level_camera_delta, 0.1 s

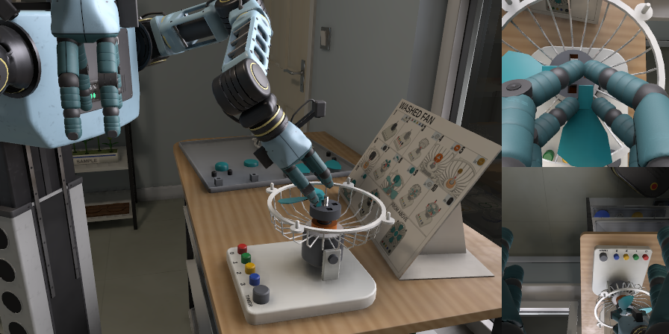R -174 112 485, 0 100 0, -25 0 97, 112, tips 19 -66 131, 19 66 131, -19 66 131, -19 -66 131. L 117 286 683, 59 79 14, 26 -2 -97, 0, tips 18 5 130, 19 -8 130, -19 -13 131, -19 13 131. Base. Camera 483, 0 34 94, 100 -1 0

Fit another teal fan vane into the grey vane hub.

R500500500500500500500i500500500 L501501504500500501500t500499499i500503499m500506498r500494498
